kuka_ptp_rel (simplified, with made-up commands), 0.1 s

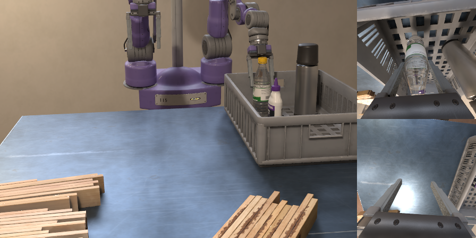R joints -2 31 63 0 82 2, 562 -156 1101, 0 0 -100, 0 100 0, 80. L joints 12 4 112 7 57 -14, 480 260 934, 42 0 -91, 0 100 0, 63. Torso joints 276. Camera 2208 -166 1357, -95 7 -30, 8 100 -3

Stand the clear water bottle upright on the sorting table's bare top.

R: PTP_REL {A1 0.02, A2 -0.12, A3 0.07, A4 0.01, A5 -0.02, A6 -0.02}
L: PTP_REL {A1 0.02, A2 -0.75, A3 -1.50, A4 0.01, A5 -0.02, A6 -0.02}
L: GRIP(56.4)
